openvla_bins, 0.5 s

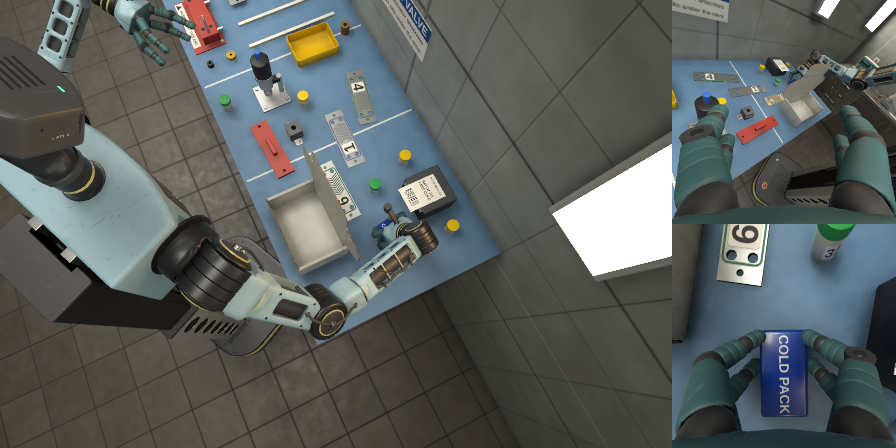R 149 15 1192, -24 -8 97, 82 -56 16, 35, tips 19 -26 130, 19 25 130, -19 33 131, -19 -33 131. L -380 -430 966, 82 50 29, -20 72 -66, 112, tips 19 66 131, 19 -66 131, -19 -66 131, -19 66 131. Base. Camera 1180, 0 -28 -96

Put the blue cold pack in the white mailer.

132 120 81 128 128 128 47 128 128 128 128 128 128 128 128 128 128 128 128 128 128 128 128 128 128 255 128 128 128 128 128 128 128 128 128 128 128 128 128 128 128
